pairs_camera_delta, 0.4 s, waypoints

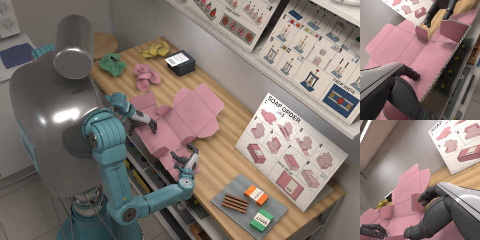R 5 131 1697, -53 -46 71, 85 -36 40, 67, tips 15 6 125, 21 88 126, 4 88 125. L -178 58 1818, -8 69 72, -97 12 -23, 96, tips 15 7 123, 21 -105 124, 8 -107 126. Base. Camera 2170, 2 -70 -72

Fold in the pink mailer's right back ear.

R: position x=+2 y=-2 z=-3 rotation rx=+0.6 ry=-0.3 rz=+0.3 grip=-1 thumb thumb_x=+0 thumb_y=+0 thumb_z=+0 index index_x=-1 index_y=+0 index_z=+0 middle middle_x=+0 middle_y=+0 middle_z=+0 | L: position x=-3 y=+7 z=+4 rotation rx=-1.3 ry=-1.0 rz=+1.8 thumb thumb_x=+0 thumb_y=+5 thumb_z=+0 index index_x=+0 index_y=+0 index_z=+0 middle middle_x=-4 middle_y=+0 middle_z=-1 | base forward=+0 left=+0 turn_left=+0.0
